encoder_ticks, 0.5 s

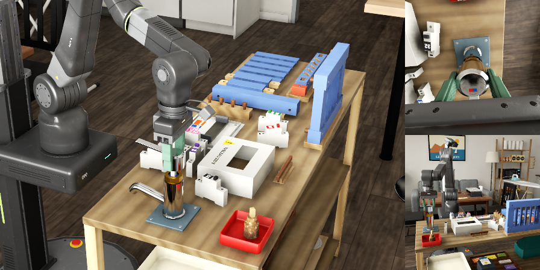R joints 19 35 71 0 74 -20, 547 -239 1009, 0 0 -100, 1 -100 0, 50. Torso joints 416. Base. Camera 1131 -1415 1773, -35 81 -47, 91 41 2
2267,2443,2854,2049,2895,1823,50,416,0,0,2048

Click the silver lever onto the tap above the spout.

2266,2467,2886,2049,2840,1823,40,416,0,0,2048
